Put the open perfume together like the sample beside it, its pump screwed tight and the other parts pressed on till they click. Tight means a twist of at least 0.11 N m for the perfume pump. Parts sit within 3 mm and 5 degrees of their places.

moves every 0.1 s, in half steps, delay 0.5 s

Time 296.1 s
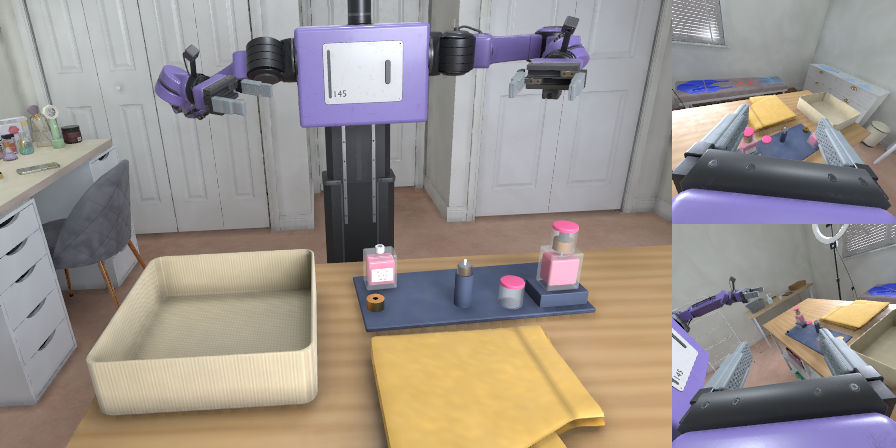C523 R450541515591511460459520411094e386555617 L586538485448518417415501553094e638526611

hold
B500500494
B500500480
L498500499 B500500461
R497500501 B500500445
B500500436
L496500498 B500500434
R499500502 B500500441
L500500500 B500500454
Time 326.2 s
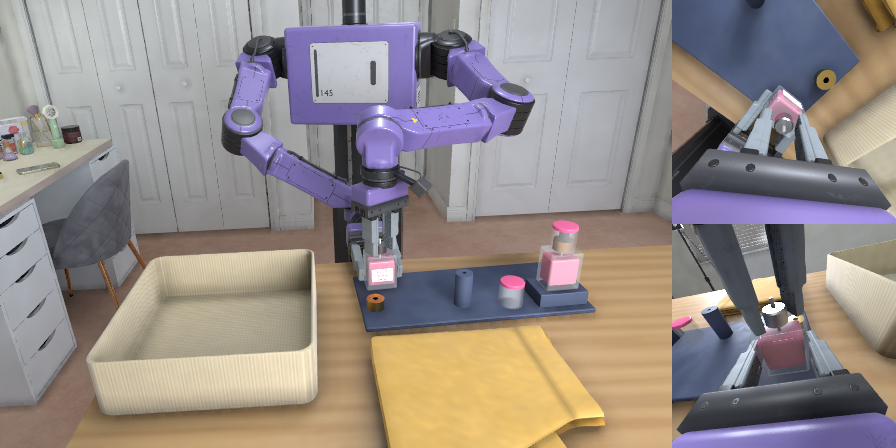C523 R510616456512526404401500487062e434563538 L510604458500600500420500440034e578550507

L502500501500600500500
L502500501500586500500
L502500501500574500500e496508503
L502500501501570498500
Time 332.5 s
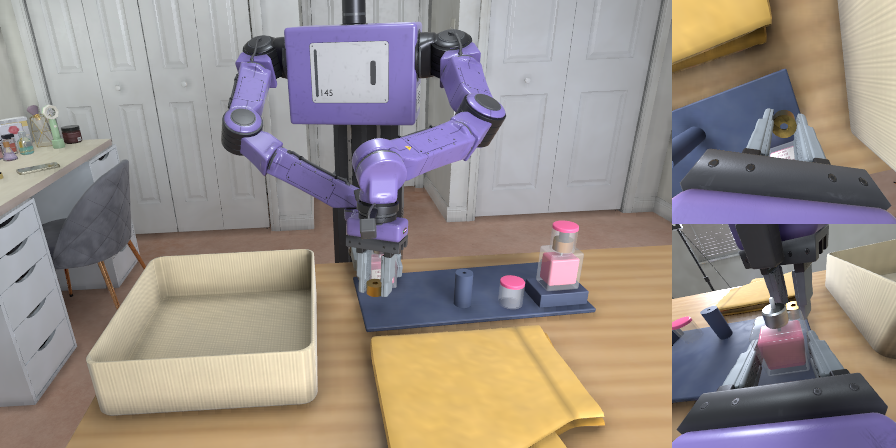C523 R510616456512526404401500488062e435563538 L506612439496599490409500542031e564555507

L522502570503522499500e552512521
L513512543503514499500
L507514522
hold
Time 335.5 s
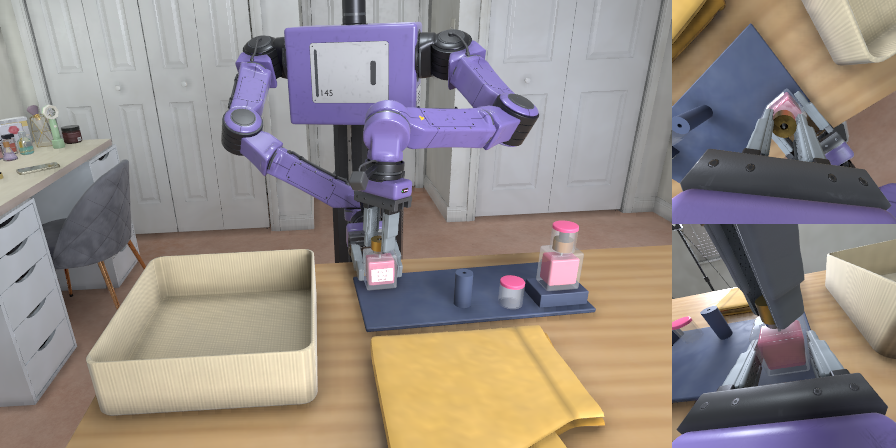C523 R510616456512526404401500488062e435563538 L509603458493599492428500569031e581556510

L502528501
L502532501
L502536501
R499502497 L499502497500500500500
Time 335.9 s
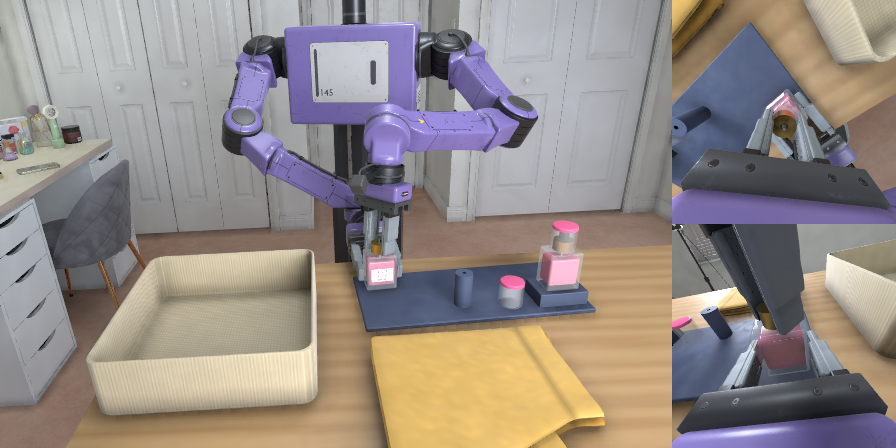C523 R510616456512526404401500488062e435563538 L509604458493599492428500569031e581557511

L501502498503500499500
hold
hold
hold
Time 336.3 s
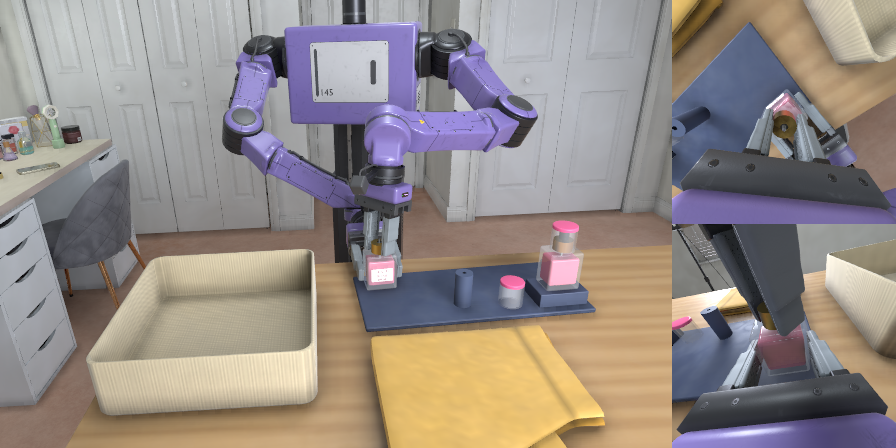C523 R510616456512526404401500488062e435563538 L509604458492599492428500569031e581557511

hold
L501500503
L501498503
hold
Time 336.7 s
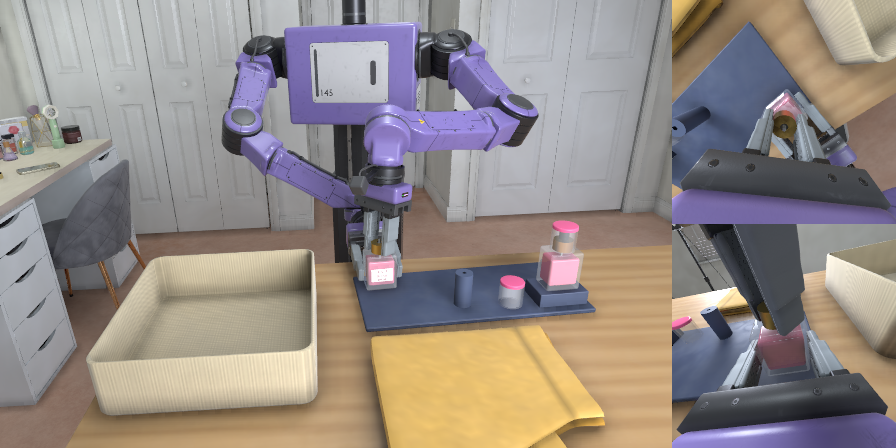C523 R510616456512526404401500488062e435563538 L509604458493599493428500569031e581556510

L500498500
hold
hold
hold
L500500500501500498513
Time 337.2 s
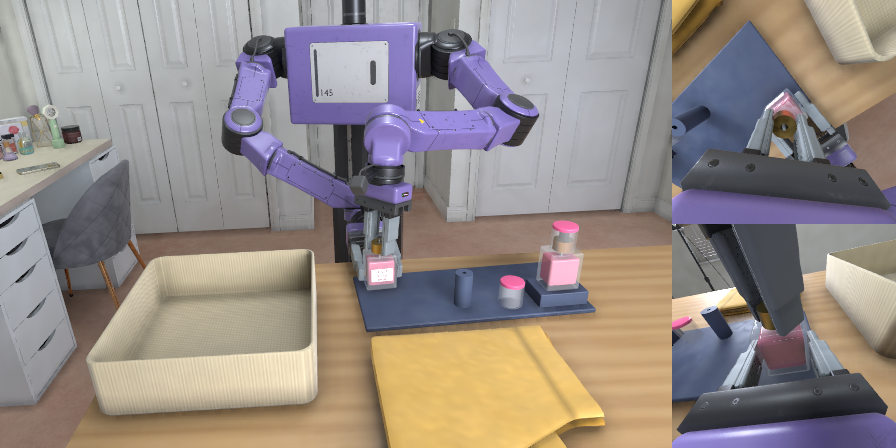C523 R510616456512526404401500487062e435563538 L509604458493599493428500569031e582556510

hold
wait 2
L500498500
L500488500501500498500
L500474500504500497500
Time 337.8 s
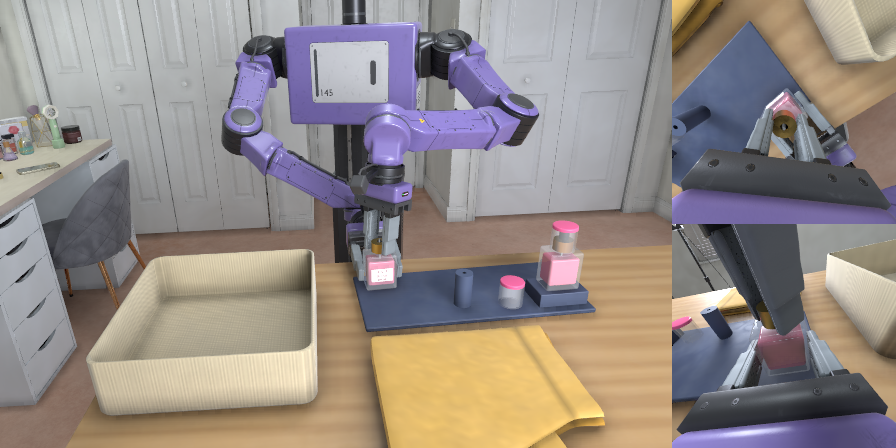C523 R510616456512526404401500487062e435563538 L509604458493600493428500569044e581556510

L500464500509500491500e480480487
L502464501512502486500
L502474501511502488500
hold
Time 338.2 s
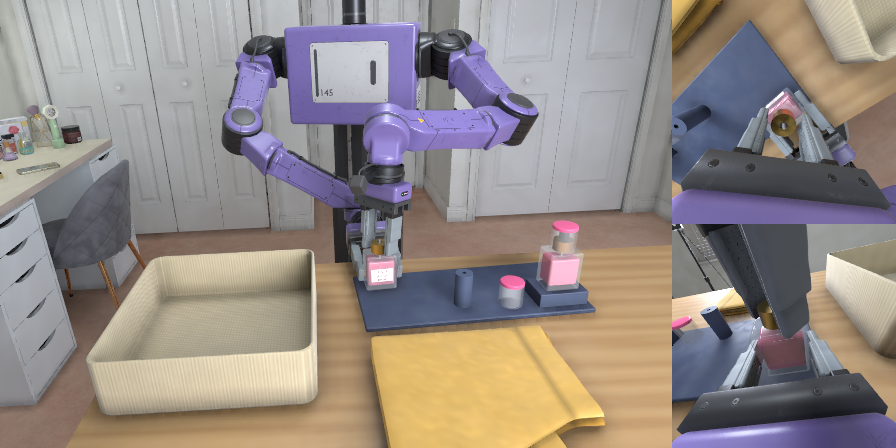C523 R510616456512526404401500487062e435563538 L509603458493600493428500569044e581556510

hold
L500500500
hold
hold
